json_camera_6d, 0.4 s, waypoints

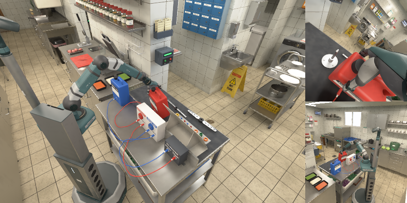R 6 -95 1512, 1 74 67, 86 -34 37, 96, tips 15 -7 124, 22 115 118, 7 114 122. Base. Camera 1138, 1 -77 -64
{"arm": {"position": [0.006, -0.095, 1.512], "rotation": [-0.503, -0.576, 0.644, 0.864, -0.343, 0.369], "gripper": 0.096, "thumb": [0.015, -0.007, 0.124], "index": [0.022, 0.115, 0.118], "middle": [0.007, 0.114, 0.122]}, "base": [0.000, 0.000, 0.000]}

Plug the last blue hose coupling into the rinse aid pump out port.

{"arm": {"position": [0.008, -0.089, 1.512], "rotation": [-0.498, -0.577, 0.647, 0.867, -0.317, 0.385], "gripper": 0.091, "thumb": [0.015, 0.026, 0.125], "index": [0.021, 0.085, 0.125], "middle": [0.004, 0.091, 0.125]}, "base": [0.000, 0.000, 0.000]}
